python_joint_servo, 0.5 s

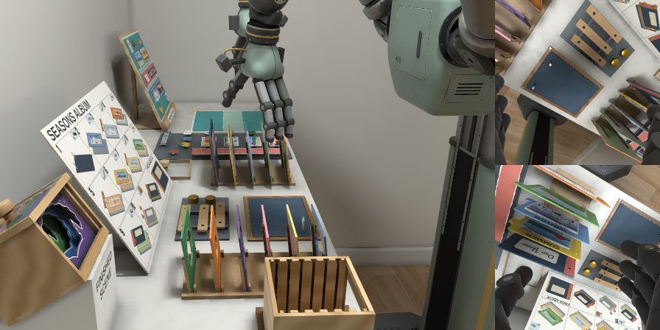R joints 138 5 -121 90 -62 49 56, 513 -1 282, -2 1 -100, -48 88 2, 94, tips 0 -59 145, 23 53 146, 0 53 146, -23 53 146. L joints 135 44 -124 106 -71 29 -88, 537 241 237, 9 -14 -99, 53 -83 16, 126, tips 0 84 140, 23 -82 142, 0 -82 142, -23 -82 142. Torso joints 723. Base. Camera 628 1124 471, -9 -93 -35, -100 9 1
right.servo_j([2.409, 0.080, -2.118, 1.579, -1.088, 0.850, 0.972])
right.gripper.move(0.094)
right.move_thumb(0.000, -0.059, 0.145)
right.move_index(0.023, 0.053, 0.146)
right.move_middle(0.000, 0.053, 0.146)
right.move_ring(-0.023, 0.053, 0.146)
left.servo_j([2.350, 0.774, -2.165, 1.850, -1.232, 0.502, -1.535])
left.gripper.move(0.126)
left.move_thumb(0.000, 0.084, 0.140)
left.move_index(0.023, -0.082, 0.142)
left.move_middle(0.000, -0.082, 0.142)
left.move_ring(-0.023, -0.082, 0.142)
torso.move(0.723)
base.move(0.000, 0.000, 0.000)

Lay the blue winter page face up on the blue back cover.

right.servo_j([2.424, 0.146, -2.233, 1.698, -0.943, 0.813, 0.602])
right.gripper.move(0.059)
right.move_thumb(0.000, -0.044, 0.145)
right.move_index(0.023, 0.031, 0.146)
right.move_middle(0.000, 0.031, 0.146)
right.move_ring(-0.023, 0.031, 0.146)
left.servo_j([2.348, 0.774, -2.166, 1.851, -1.230, 0.500, -1.535])
left.move_thumb(0.000, 0.078, 0.143)
left.move_index(0.023, -0.077, 0.145)
left.move_middle(0.000, -0.077, 0.145)
left.move_ring(-0.023, -0.077, 0.145)
torso.move(0.724)
